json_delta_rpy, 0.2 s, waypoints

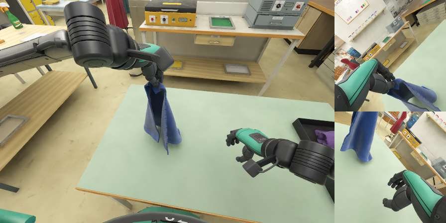R 348 -182 932, 7 3 -100, 92 38 8, 40, tips 15 19 124, 21 74 126, 4 75 126, -12 75 122, -28 77 109. L 423 90 1142, 23 -7 -97, -93 29 -24, 1, tips 12 -36 125, 21 -51 126, 4 -52 126, -12 -47 122, -28 -49 109. Base. Head 9 46. Camera 100 12 1382, 65 10 -75, 15 -99 -1

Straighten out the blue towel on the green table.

{"right": {"thumb": {"thumb_x": -0.6, "thumb_y": 0.0, "thumb_z": -0.2}, "index": {"index_x": 0.0, "index_y": 0.2, "index_z": 0.0}, "middle": {"middle_x": 0.0, "middle_y": -0.6, "middle_z": 0.2}, "ring": {"ring_x": 0.0, "ring_y": 0.1, "ring_z": 0.0}, "little": {"little_x": 0.0, "little_y": 0.2, "little_z": 0.0}}, "left": {"position": {"x": 0.0, "y": 0.0, "z": 0.2}, "grip": 0.00, "thumb": {"thumb_x": 8.5, "thumb_y": -41.7, "thumb_z": -23.4}, "index": {"index_x": -2.2, "index_y": 24.7, "index_z": -12.2}, "middle": {"middle_x": 1.4, "middle_y": 13.3, "middle_z": -7.6}, "ring": {"ring_x": 0.0, "ring_y": -0.7, "ring_z": 0.0}, "little": {"little_x": -0.2, "little_y": -0.2, "little_z": 0.0}}, "base": {"forward": -0.1, "left": 0.0, "turn_left": 0.0}}
